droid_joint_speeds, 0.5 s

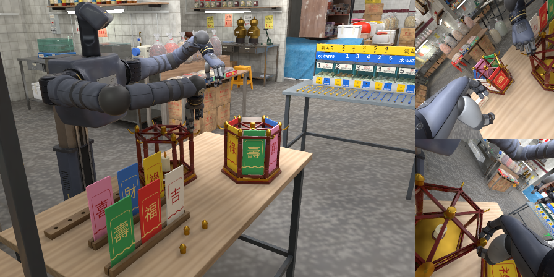R joints 92 20 -91 87 124 -67 -60, 464 47 224, 0 3 -100, -49 87 3, 18, tips 16 29 124, 24 63 125, 6 62 125, -10 43 56, -22 42 51. L joints 86 84 -59 117 99 -78 5, 447 339 352, 0 0 -100, -87 50 0, 40, tips 15 -19 124, 23 -75 126, 7 -74 125, -10 -41 66, -22 -39 60. Torso joints 728. Base. Camera 1018 -1141 652, -35 87 -34, 93 37 -1

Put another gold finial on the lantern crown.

[0.13, 0.01, 0.03, -0.03, 0.10, -0.07, 0.05, 0.58, 0.000, -0.016, 0.000, 0.000, 0.019, 0.000, 0.000, 0.018, 0.000, 0.001, -0.005, 0.013, -0.001, -0.003, 0.012, 0.00, 0.00, 0.00, 0.00, 0.00, 0.00, 0.00, 0.58, 0.000, 0.000, 0.000, 0.000, 0.000, 0.000, 0.000, 0.000, 0.000, 0.000, 0.000, 0.000, 0.000, 0.000, 0.000, -0.001, 0.000, 0.000, 0.000]
